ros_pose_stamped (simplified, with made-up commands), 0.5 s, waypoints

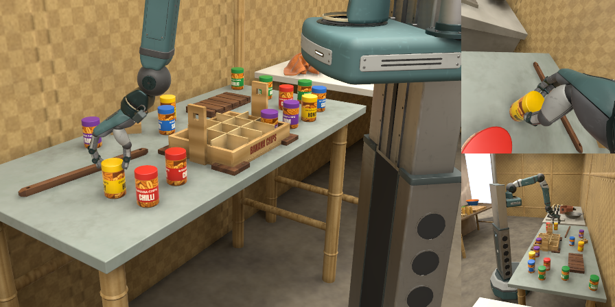R 575 -152 86, 0 0 -100, 95 -31 0, 47, tips 15 15 124, 21 77 125, 4 78 125. Base. Camera 439 1033 572, -12 -92 -37, -99 13 -1
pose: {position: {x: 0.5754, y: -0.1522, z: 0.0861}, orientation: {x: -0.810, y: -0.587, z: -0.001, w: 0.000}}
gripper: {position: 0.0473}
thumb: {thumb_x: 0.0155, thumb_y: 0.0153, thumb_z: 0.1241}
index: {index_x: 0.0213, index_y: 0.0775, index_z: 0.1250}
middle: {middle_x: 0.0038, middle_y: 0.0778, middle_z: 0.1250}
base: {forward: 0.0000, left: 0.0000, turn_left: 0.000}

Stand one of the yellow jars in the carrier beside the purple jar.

pose: {position: {x: 0.5706, y: -0.1553, z: 0.1291}, orientation: {x: -0.811, y: -0.585, z: -0.001, w: 0.000}}
gripper: {position: 0.0317}
thumb: {thumb_x: 0.0155, thumb_y: 0.0285, thumb_z: 0.1223}
index: {index_x: 0.0209, index_y: 0.0679, index_z: 0.1240}
middle: {middle_x: 0.0038, middle_y: 0.0707, middle_z: 0.1240}
base: {forward: 0.0001, left: 0.0000, turn_left: 0.000}
